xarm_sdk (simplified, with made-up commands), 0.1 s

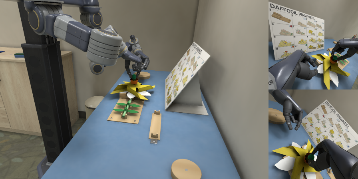R 378 9 894, 6 -2 -100, 90 43 4, 7, tips 15 31 124, 16 64 125, 7 43 69, -10 41 61, -22 40 55. L 384 161 886, -21 -76 -61, -96 27 0, 1, tips 15 -35 125, 16 -58 125, 7 -44 74, -10 -40 66, -21 -39 59. Base. Camera 517 -838 1182, -14 91 -39, 99 17 3
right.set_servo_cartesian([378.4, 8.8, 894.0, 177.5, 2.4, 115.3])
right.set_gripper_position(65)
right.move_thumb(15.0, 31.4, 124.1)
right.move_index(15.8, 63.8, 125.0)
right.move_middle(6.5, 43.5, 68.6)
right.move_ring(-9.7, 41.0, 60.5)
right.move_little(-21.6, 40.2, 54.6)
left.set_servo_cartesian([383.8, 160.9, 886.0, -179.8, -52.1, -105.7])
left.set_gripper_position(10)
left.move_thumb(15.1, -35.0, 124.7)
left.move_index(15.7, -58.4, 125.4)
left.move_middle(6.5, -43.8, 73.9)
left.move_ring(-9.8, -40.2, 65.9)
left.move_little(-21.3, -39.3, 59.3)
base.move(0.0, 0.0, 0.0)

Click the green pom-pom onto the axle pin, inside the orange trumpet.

right.set_servo_cartesian([378.5, 8.2, 888.6, 177.6, 2.6, 115.3])
right.set_gripper_position(0)
right.move_thumb(15.2, 33.7, 123.9)
right.move_index(15.8, 60.9, 124.4)
right.move_middle(6.5, 43.5, 68.5)
right.move_ring(-9.9, 41.4, 61.2)
right.move_little(-21.1, 40.2, 55.0)
left.set_servo_cartesian([383.9, 160.7, 886.0, -179.8, -52.0, -105.6])
left.set_gripper_position(14)
left.move_thumb(15.3, -35.0, 124.6)
left.move_index(15.6, -58.4, 125.4)
left.move_middle(6.5, -43.7, 73.9)
left.move_ring(-9.9, -40.3, 65.7)
left.move_little(-21.0, -39.3, 59.3)
base.move(-0.2, 0.0, 0.0)
